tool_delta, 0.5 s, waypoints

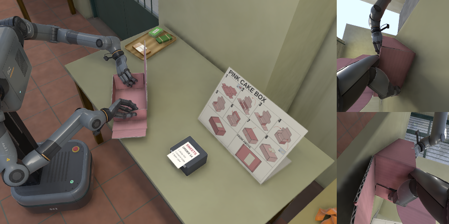R -163 1048 857, 91 40 9, -9 -2 100, 0, tips 16 37 123, 24 50 125, 6 51 124, -13 48 121. L -193 1072 1095, 63 76 -17, 4 18 98, 38, tips 17 -22 124, 26 -79 125, 6 -74 125, -15 -70 121. Base. Camera 1107, 0 77 63, 100 0 0

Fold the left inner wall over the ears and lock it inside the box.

R509500507501501500500t504521491i499485494m500495498r500499500 L498507499485516500495t500500500i500505500m500503500r500500500 B500500501
